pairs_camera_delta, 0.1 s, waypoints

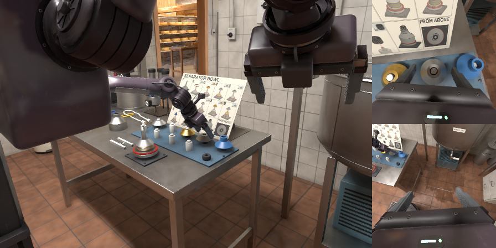R 173 -44 386, 39 48 79, 89 4 -46, 110. L 83 38 1157, 49 67 56, 54 27 -80, 90. Base. Camera 1250, -4 -94 -34

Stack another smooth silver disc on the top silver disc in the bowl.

R: position x=+0 y=+0 z=+1 | L: position x=+1 y=+12 z=+5 rotation rx=+0.0 ry=+0.0 rz=-0.1 | base forward=+0 left=+0 turn_left=+0.0
